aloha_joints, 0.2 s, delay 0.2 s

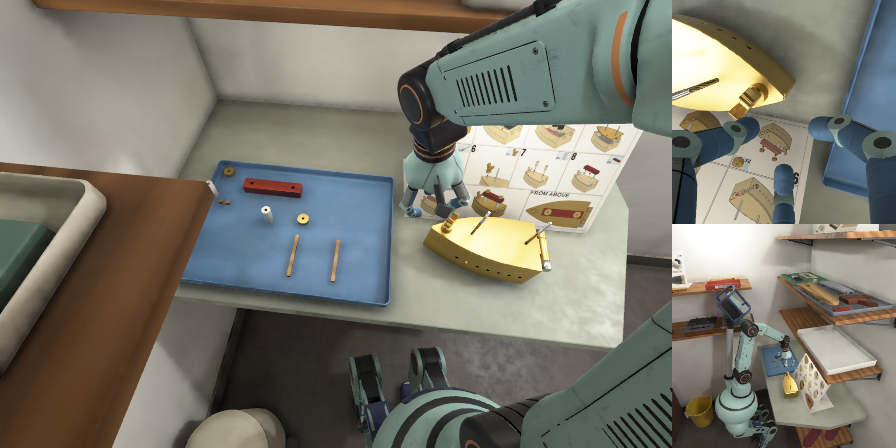R joints -7 -1 119 -19 54 -34, 353 -18 133, -1 -24 -97, 60 77 -20, 46, tips 0 -31 146, 27 16 146, -27 15 147. Torso joints 162. Base. Head -7 59. Camera 48 202 597, 51 -6 -86, -11 -99 0
[-0.122, -0.011, 2.086, -0.335, 0.937, -0.594, 0.32, 0.000, -0.031, 0.146, 0.027, 0.016, 0.146, -0.027, 0.015, 0.147, 0.162, 0.000, 0.000, 0.000, -0.114, 1.029]

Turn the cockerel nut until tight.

[-0.120, 0.030, 2.093, -0.348, 0.889, -0.575, 0.32, 0.000, -0.031, 0.146, 0.027, 0.016, 0.146, -0.026, 0.014, 0.146, 0.162, 0.000, 0.000, 0.000, -0.114, 1.028]
